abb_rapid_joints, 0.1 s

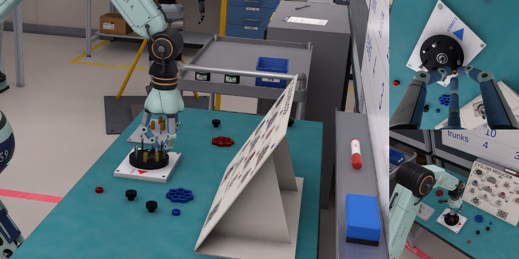R joints -5 30 101 -1 40 -7, 486 43 64, 0 0 -100, 98 22 0, 16, tips 0 -15 147, 14 8 146, -14 8 147. Torso joints 262. Base. Camera 957 -1376 656, -25 90 -34, 96 28 5
MoveAbsJ [-4.9,30.1,101.1,-1.2,40.0,-6.9], vmax, fine, tool0;
g_MoveTo 15.7;
Set_thumb [0.0,-15.3,146.7];
Set_index [14.1,7.8,146.4];
Set_middle [-13.9,8.3,146.6];
Set_torso [261.9];
Set_base [0.0,0.0,0.0];

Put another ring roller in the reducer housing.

MoveAbsJ [-5.7,27.6,101.3,-1.3,42.4,-6.1], vmax, fine, tool0;
g_MoveTo 15.9;
Set_thumb [0.0,-15.5,146.9];
Set_index [13.9,7.6,146.4];
Set_middle [-14.0,8.1,146.8];
